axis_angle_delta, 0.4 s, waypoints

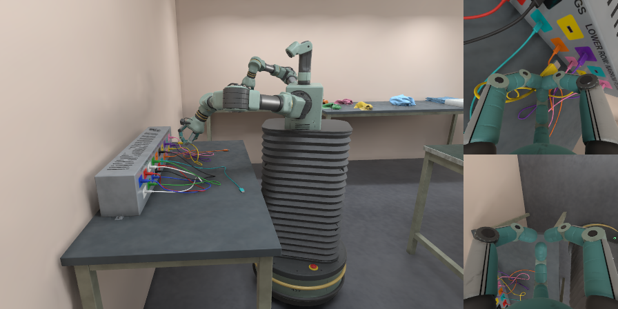R 423 -412 268, 36 -13 -93, -87 31 -38, 13, tips 0 -14 132, 12 7 132, -13 8 133. L 566 293 126, 57 1 -82, 82 2 57, 0, tips 0 8 133, 6 -1 134, -6 -1 133. Base. Camera 11 1543 487, 24 -92 -30, -97 -24 -2

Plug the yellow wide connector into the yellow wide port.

right position: 0.0 0.0 0.0; gripper: 1.3; thumb: 0.0 0.0 0.0; index: 0.0 0.0 0.0; middle: 0.0 0.0 0.0
left position: 4.3 1.2 -1.6; rotation: 0.00 0.00 1.00 12.3; gripper: 2.2; thumb: 0.0 -1.8 -1.6; index: -2.7 1.2 -2.9; middle: 2.7 1.3 -2.8
base: 0.0 0.0 0.0
